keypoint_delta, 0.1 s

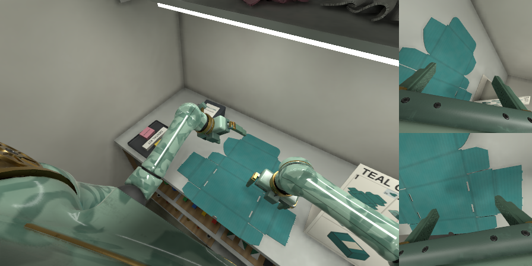R 221 597 230, -6 98 16, 80 15 -58, 110. L 114 523 423, 72 68 16, 70 -68 -22, 110. Base. Camera 1550, 0 76 65, 100 0 0

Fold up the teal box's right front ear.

R500500500 L493521482465572455437514495 B500500500
